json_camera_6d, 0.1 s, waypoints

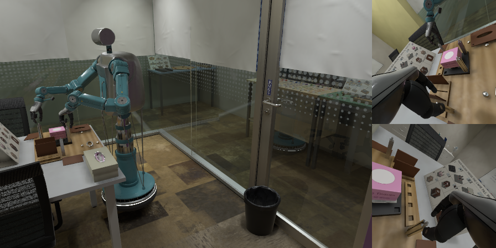R -1081 -23 1946, 2 94 34, -25 33 -91, 18, tips 15 24 125, 15 70 125, 6 44 74. L -750 11 1687, 1 94 34, 96 8 -26, 17, tips 15 -24 124, 15 -70 125, 7 -44 74. Base. Camera 1517, -2 -94 -34
{"right": {"position": [-1.081, -0.023, 1.946], "rotation": [0.968, 0.071, -0.241, -0.251, 0.331, -0.910], "gripper": 0.018, "thumb": [0.015, 0.024, 0.125], "index": [0.015, 0.070, 0.125], "middle": [0.006, 0.044, 0.074]}, "left": {"position": [-0.750, 0.011, 1.687], "rotation": [0.270, -0.327, 0.906, 0.963, 0.079, -0.258], "gripper": 0.017, "thumb": [0.015, -0.024, 0.124], "index": [0.015, -0.070, 0.125], "middle": [0.007, -0.044, 0.074]}, "base": [0.000, 0.000, 0.000]}

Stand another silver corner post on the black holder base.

{"right": {"position": [-1.080, 0.002, 1.954], "rotation": [0.968, 0.070, -0.241, -0.250, 0.332, -0.910], "gripper": 0.018, "thumb": [0.016, 0.024, 0.125], "index": [0.015, 0.069, 0.126], "middle": [0.007, 0.044, 0.075]}, "left": {"position": [-0.750, 0.011, 1.688], "rotation": [0.280, -0.325, 0.903, 0.960, 0.080, -0.269], "gripper": 0.018, "thumb": [0.015, -0.025, 0.124], "index": [0.015, -0.069, 0.125], "middle": [0.007, -0.044, 0.073]}, "base": [0.000, 0.000, 0.000]}
